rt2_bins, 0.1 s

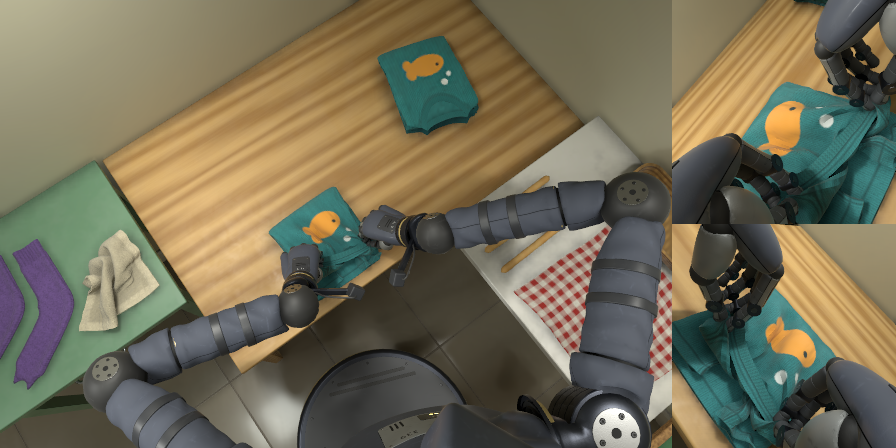R 461 -44 847, -9 1 -100, 72 69 -6, 0, tips 15 52 119, 18 62 126, 3 57 124, -13 54 122, -28 56 109. L 437 97 845, -6 -6 -100, -99 15 5, 0, tips 18 -49 120, 28 -58 126, 5 -55 125, -12 -51 122, -28 -53 109. Base. Camera 225 106 1990, 25 -7 -96, -24 -97 0

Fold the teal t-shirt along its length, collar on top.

0 134 133 128 128 128 131 255 128 128 128 128 128 128 128 128 128 128 128 128 128 128 128 133 133 128 129 127 131 255 128 128 128 128 128 128 128 128 128 128 128 128 128 128 128 122 128 125
